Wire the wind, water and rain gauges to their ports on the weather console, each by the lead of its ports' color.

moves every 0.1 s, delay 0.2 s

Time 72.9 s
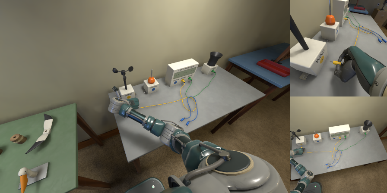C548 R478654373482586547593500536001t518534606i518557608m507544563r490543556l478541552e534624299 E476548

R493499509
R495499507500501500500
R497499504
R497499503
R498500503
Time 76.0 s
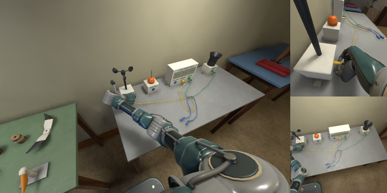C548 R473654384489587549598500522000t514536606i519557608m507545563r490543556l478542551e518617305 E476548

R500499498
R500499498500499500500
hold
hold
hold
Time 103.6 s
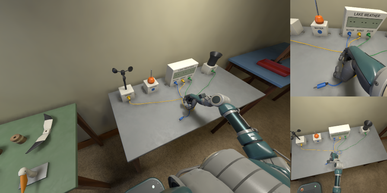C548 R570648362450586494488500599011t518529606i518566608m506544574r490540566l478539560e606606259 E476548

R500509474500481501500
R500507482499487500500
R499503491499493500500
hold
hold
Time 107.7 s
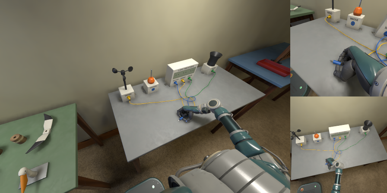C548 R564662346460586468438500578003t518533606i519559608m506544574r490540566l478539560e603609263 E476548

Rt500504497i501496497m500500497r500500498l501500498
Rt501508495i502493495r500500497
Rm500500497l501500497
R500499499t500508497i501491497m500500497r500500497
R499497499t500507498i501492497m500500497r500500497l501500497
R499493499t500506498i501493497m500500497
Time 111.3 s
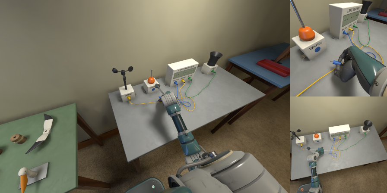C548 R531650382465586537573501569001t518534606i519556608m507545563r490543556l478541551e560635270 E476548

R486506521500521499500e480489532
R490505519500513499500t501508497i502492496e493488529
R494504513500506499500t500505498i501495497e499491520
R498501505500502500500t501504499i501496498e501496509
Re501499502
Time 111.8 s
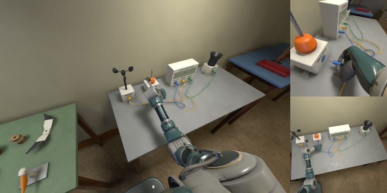C548 R525654394480586547592500539001t518534606i519556608m507545563r490543556l478541551e543632285 E476548

R500499498t501504498m500500501
hold
hold
hold
hold
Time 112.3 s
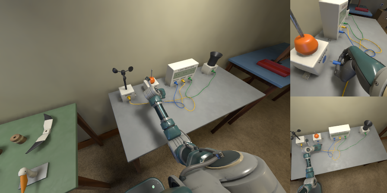C548 R525654395481586547592500538002t518534607i519556608m507545564r490543556l478541551e543631287 E476548

R498499501
R497499503
R496499506501501500500
R496498508
R496498507
R497499504
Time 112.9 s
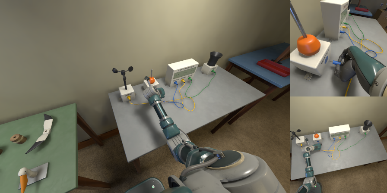C548 R524654398481586547593500537002t518534607i519556608m507545564r490543556l478541551e542631289 E476548

R497499503
R498499503
R498499502
R498499502
hold
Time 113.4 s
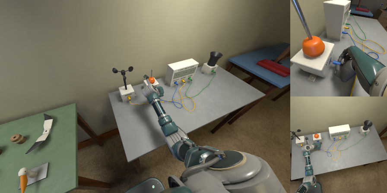C548 R523654400481586547593500537002t518534607i519556608m507545564r490543556l478541551e540629291 E476548

Rt501505498i501495497
Rt501506498i501494497
Rt501507497i501493496m500500499
Rt501510495i501490494
Rt502517491i503484490m500500501r500500501l500500501
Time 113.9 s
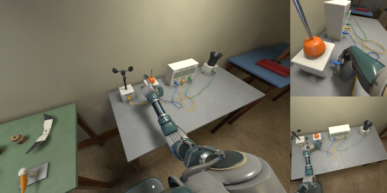C548 R522654401481586547593500537002t518534606i519556608m507545564r490543556l478541551e540629292 E476548

R499498500t504524485i505479484m500500501
hold
R498499501i505478484m500500499r500500499l500500499
R498499501500501500500
R498498502500502500500i506478483r500501499
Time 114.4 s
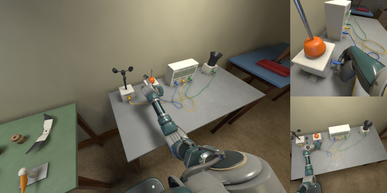C548 R522654401481586547593500537001t518535606i519556608m507545564r490543557l478541552e539629292 E476548

R497498503500503499500
R496498504500504499500
R496497506500505500500e495493511
R495497507501505500500e497491513
R495497507501505500500e498491512
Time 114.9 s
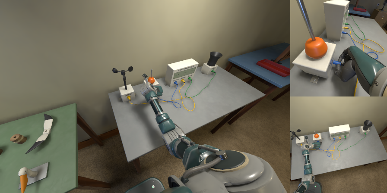C548 R521654403484586548595500532000t517535606i518556608m507545563r490543556l478541551e537628294 E476548

R496497507501504500500e497492512
R496497507e497494509
R496497506500501500500t506523485e498495506
hold
hold
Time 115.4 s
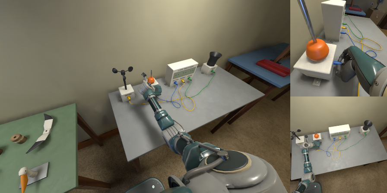C548 R521654405487586549597499526000t515535606i518557608m507545563r490543556l478541551e536625299 E476548

R498497503501498500500
R499498501501497500500
R500499499500497500500
R500499498500498500500
R500499498
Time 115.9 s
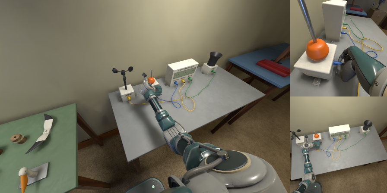C548 R521654404486586549596500528000t515535606i518557608m507545563r490543556l478541551e537625298 E476548

hold
hold
R499499500t502513493i502487493
Rt499500500i500499500
Rt500499500i500501500
Rt500498500i497502500
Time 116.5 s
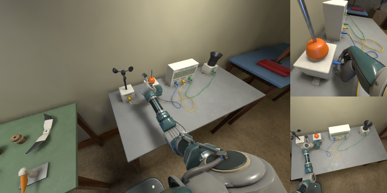C548 R521654403486586548596500529001t516535607i521556609m507545563r490543556l478541551e539626297 E476548

R499500499500499500500t501498500
R501498497t500497500i499502499
R504491492500500500500t500492501i498510499m500499504r500498503l501499503
R509483486t500490500i498514498m500498507r500499503
R522477479t501493500i499510499m500498508r500498506l501498506
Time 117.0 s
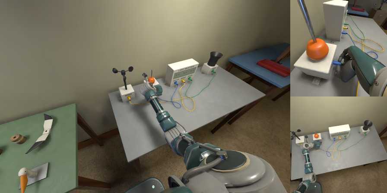C548 R522653403485586548595500530005t516531607i518559608m507545563r490543556l478541551e539626296 E476548

R536475475i500503500m500500506
R546477474m500501504l500500503
R549479474m500501503r500500502l500500503e539503482
R549481475r500500502l500500502
R546482477
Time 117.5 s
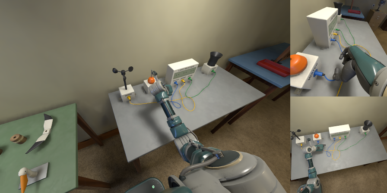C548 R539641391485586549595500530019t517523607i517570608m507543573r490541562l478539557e551630289 E476548

R536486482r500500502l501500501
R525490488
R513494493
Rr500499501
hold
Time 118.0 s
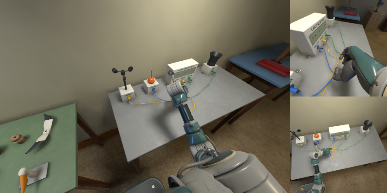C548 R558634382485586549595500530018t517523607i517570608m507544574r490541565l479539559e566630280 E476548

hold
hold
hold
hold
hold
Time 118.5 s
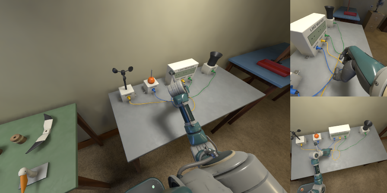C548 R559634382485586549595500530018t517523607i517570608m507544574r490540566l479539559e567630280 E476548

hold
hold
hold
hold
hold
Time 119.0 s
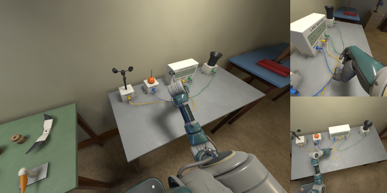C548 R559634382485586549595500530018t517523607i517570608m507544574r490540566l479539559e567630280 E476548

done
